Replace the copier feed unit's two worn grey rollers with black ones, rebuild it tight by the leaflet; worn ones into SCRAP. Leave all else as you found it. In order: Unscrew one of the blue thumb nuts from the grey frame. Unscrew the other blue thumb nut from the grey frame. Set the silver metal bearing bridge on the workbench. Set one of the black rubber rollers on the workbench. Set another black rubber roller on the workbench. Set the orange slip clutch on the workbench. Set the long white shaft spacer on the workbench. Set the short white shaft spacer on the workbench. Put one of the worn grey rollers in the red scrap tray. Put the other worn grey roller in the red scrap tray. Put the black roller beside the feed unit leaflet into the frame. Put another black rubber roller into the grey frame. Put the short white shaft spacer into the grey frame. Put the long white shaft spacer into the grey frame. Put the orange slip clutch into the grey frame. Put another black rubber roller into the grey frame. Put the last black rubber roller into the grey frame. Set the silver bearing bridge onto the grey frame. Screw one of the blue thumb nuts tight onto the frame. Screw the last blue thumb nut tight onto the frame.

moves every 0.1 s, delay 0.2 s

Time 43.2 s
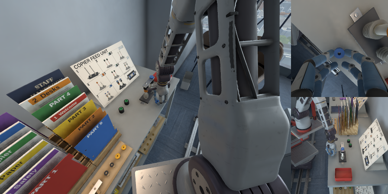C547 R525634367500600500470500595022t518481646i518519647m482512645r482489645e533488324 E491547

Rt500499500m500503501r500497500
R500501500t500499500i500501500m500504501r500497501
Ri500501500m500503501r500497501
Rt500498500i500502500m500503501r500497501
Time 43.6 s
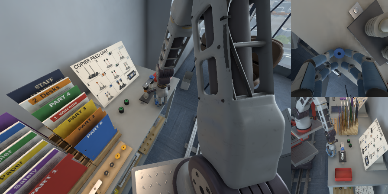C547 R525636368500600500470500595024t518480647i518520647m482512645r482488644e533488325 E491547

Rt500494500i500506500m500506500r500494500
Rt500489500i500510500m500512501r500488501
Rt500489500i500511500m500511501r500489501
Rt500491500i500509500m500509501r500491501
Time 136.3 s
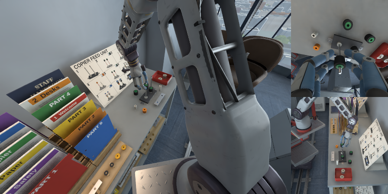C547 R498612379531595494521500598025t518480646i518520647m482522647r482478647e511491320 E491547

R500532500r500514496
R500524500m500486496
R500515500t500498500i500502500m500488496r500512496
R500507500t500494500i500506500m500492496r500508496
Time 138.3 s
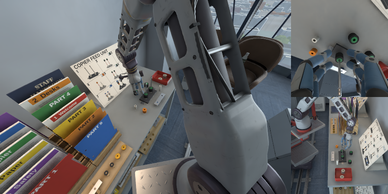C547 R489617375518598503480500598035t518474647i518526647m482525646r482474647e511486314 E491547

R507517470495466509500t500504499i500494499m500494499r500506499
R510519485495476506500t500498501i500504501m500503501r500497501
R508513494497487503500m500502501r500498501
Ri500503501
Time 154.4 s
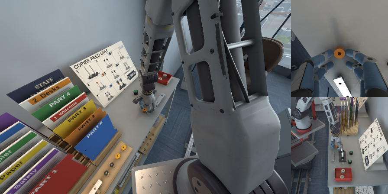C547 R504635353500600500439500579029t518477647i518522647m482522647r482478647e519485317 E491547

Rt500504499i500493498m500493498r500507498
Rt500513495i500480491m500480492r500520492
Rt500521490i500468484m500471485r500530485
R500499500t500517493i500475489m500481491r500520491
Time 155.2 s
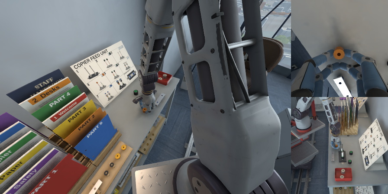C547 R504632353500600500439500579020t518482646i518517646m482506642r482495642e520484316 E491547

R500454505t500507498i500489497m500502501r500498501
R501452508t500506498i500491497m500503501r500497501
R501452513t500505499i500493498m500505502r500495502
R502454519t500504499i500495499m500505502r500495502
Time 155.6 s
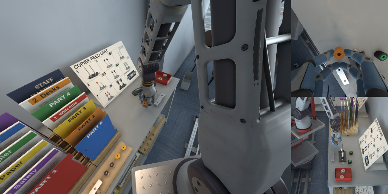C547 R504612356500600500439500579021t518481646i518518647m482509643r482492643e525475303 E491547

R502459527t500503499m500505502r500495502
R502465533i500496499m500504501r500496501
R503476539t500503499i500496499m500503501r500497501
R504488542
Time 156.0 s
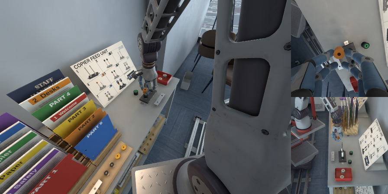C547 R505595368500600500439500580022t518481647i518518647m482514645r482487645e530472298 E491547

R503502535t500505499i500494498m500499500r500501500
R502509523t500505498i500493497m500497499r500503499
R501508510t500506498i500492497
R500503503t500505498i500493498r500501499
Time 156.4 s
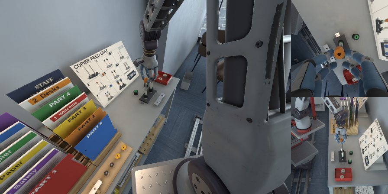C547 R506595380500600499439501579021t518481647i518518647m482514645r482487646e529477307 E491547

R500501500t500504499i500494498m500501500
Rm500501500r500499500
hold
hold
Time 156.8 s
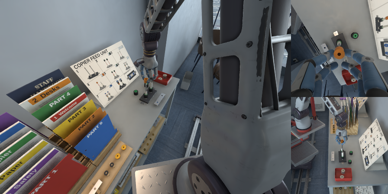C547 R506596381500600500439500579021t518481647i518518647m482513645r482488645e529477308 E491547

R500505500t500506498i500493498m500498500r500501500
R499511499i500492498r500502500
R499519499
R500525500i500493498r500501500
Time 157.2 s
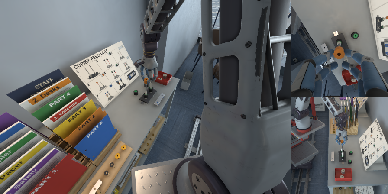C547 R506600381500600500439500580021t518481647i518518647m482512645r482489645e528478309 E491547

R500531501t500504499i500494498m500501500r500499500
R500532500t500503499i500495499m500503501r500497501
R500525500
R500516500t500502500i500497500
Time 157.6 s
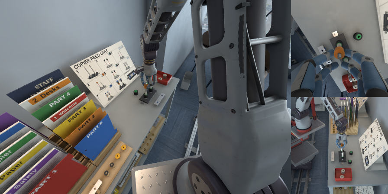C547 R506611381500600500439500579021t518481647i518518647m482512645r482488645e526482316 E491547

R500508500t500501500i500499500m500499500r500501500
R500504500t500499500i500500499m500498499r500502499
Rm500499499r500501499
Rt500499500i500501500r500499500
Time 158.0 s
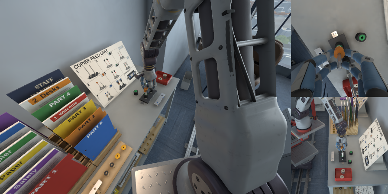C547 R506616381500600500439500579023t518480647i518519647m482513645r482488645e526484318 E491547

Rt500499500m500502500r500498500
Rt500497500i500504500m500504500r500496500
Rt500494500i500506500m500510501r500490501
Rt500492499i500508499m500513501r500487501
Rt500495500
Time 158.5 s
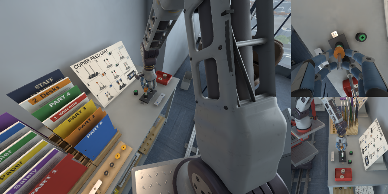C547 R506616381500600500439500579032t518476647i518524647m482518645r482482645e526484318 E491547

Rt500498500m500507501r500493501
Ri500501500r500496501
hold
hold
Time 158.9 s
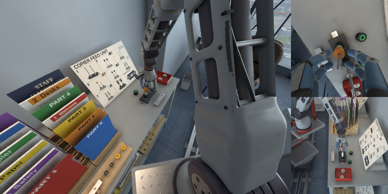C547 R506616381500600500439500579040t518472647i518528647m482527646r482472647e526484318 E491547

Rm500501500
R500499500
R500491500
R500481500t500499500i500501500m500501500r500499500
R499467501t500497500i500503500m500503500r500497500
R497458502
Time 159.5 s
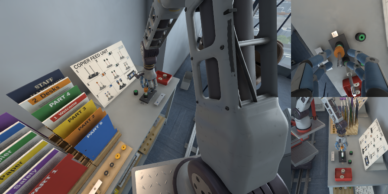C547 R506610381500600500439500579041t518472647i518528647m482528646r482472647e526483316 E491547

R492457505500499500500
R487466508500498500500
R479486514500495500500r500499500
R472506519500491500500
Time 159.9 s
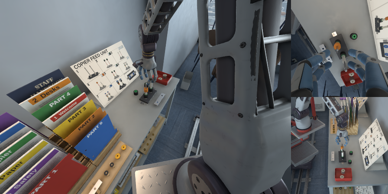C547 R502594384500600501438500578046t518469647i518531647m482531646r482470647e527478309 E491547

R471527520499487500500
R474540517500485500500
R479549514500485500500
R484550510501485500500
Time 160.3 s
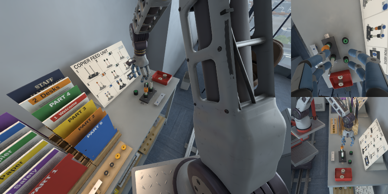C547 R490607391500600500424501565046t518469647i518531647m482531646r482469647e520486319 E491547

R491544507501487500500
R495533504501491500500
R498519501500495501500
hold
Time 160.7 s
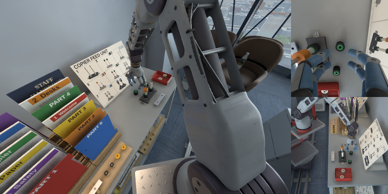C547 R487622394501600500415501552046t518469647i518531647m482531646r482469647e514497328 E491547

R500500500
R500500500501500500500
hold
hold
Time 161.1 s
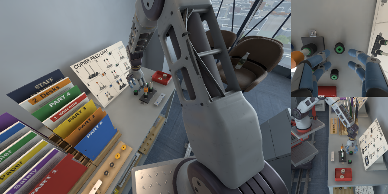C547 R487624394500600500414500550046t518469647i518531647m482531646r482469647e514498329 E491547

R500512500
R500523500t500502500i500498500m500499500r500502500
R500524501t500505500i500495500m500495500r500506500
R500515500t500505500i500491500m500492500r500505500
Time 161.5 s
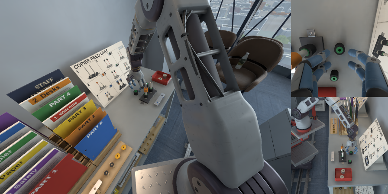C547 R487629394500600500414500550045t518469647i518531647m482531646r482469647e513500331 E491547

R500508500t500505500i500495500m500495500r500505500
Rt500505500i500495500m500496500r500505500
Rt500505500i500496500m500496500r500505500
R500500500t500508497i500487496m500488496r500512496
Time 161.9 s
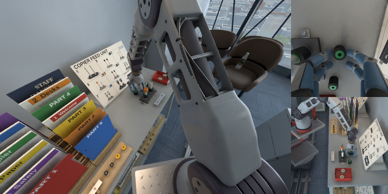C547 R487633394500600500414500550033t518476647i518524647m482524646r482475647e512503333 E491547

Rt500517493i500474490m500475490r500525490
Rt500520491i500470486m500473488r500527487
R500499500t500517493i500475489m500484493r500516493
R500495500t500516495i500477492m500494499r500505499
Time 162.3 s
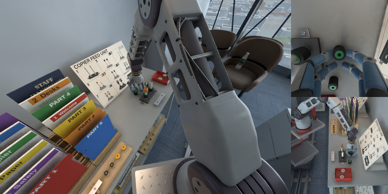C547 R487634394500600500414500550026t518479646i518521646m482506640r482494640e512503333 E491547

R500488500t500513496i500480494m500498501r500502501
R501476499t500512497i500483495m500500501r500500501
R502465499t500509497i500486495m500503501r500497501
R504456497t500507498i500490497m500506502r500495502
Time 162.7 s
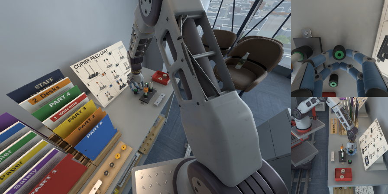C547 R487628394500600500414500550027t518478646i518521647m482506642r482493642e513500330 E491547

R507454495t500505499i500492498m500507503r500493503
R511454493t500504499i500494499m500508503r500492503
R515455491t500504499i500495499m500506502r500493502
R519457488t500503499i500496499m500505501r500495501
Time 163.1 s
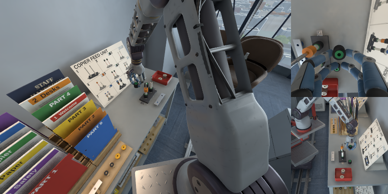C547 R490609392500600501414499551028t519478647i518521647m482513644r482487645e518489321 E491547

R522462485i500496499m500504501r500496501
R526472483
R527484483t500505499i500494498m500499500r500501500
R520499488t500506498i500492497m500496499r500504498
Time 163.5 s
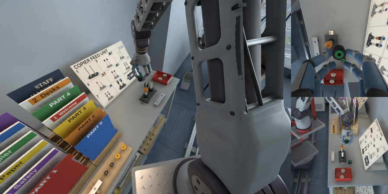C547 R501592385500600501414499551029t518477647i518522647m482518646r482481646e526479310 E491547

R511510493t500507498i500491497r500505498
R504510497t500506498r500503499
Ri500492498
Rt500505498i500493498m500501500r500499500
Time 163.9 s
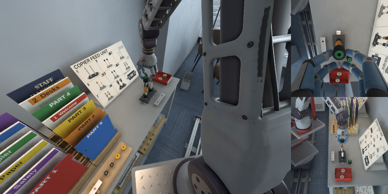C547 R505595382500600500414500550028t518478647i518522647m482515645r482485644e528477308 E491547

hold
R500501500t500504499i500494499m500502501r500498501
R500506500t500506499i500492498m500499500r500501500
R500512500t500509497i500488496m500495498r500504498
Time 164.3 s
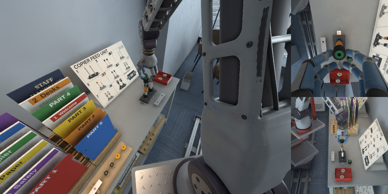C547 R505595382500600500414500551028t518478646i518522647m482516645r482484645e528477308 E491547

R499521501t500508497r500505498
R500528500t500506498i500490497m500499499r500501500
R500526500t500505499i500492498m500503501r500498501
R500518500t500504499i500494498m500503501
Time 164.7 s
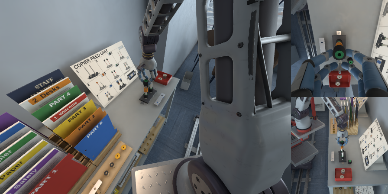C547 R505605382500600500414500551028t518478646i518521647m482512643r482487644e527480312 E491547

R500510500t500501500i500498500m500499500r500500499
R500505500t500500499i500501500r500501499
Rm500499499
R500501500t500499500i500501500r500499500
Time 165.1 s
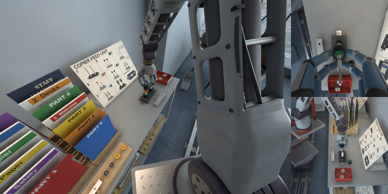C547 R505608382500600500414500550029t518477647i518522647m482513644r482487643e526482315 E491547

Rt500499500i500501500m500502500
Rt500497500i500503499m500504500r500497500
Rt500493500i500506500m500511502r500490502
Rt500492500i500507500m500514502r500486502
Rt500495500m500513502r500487502
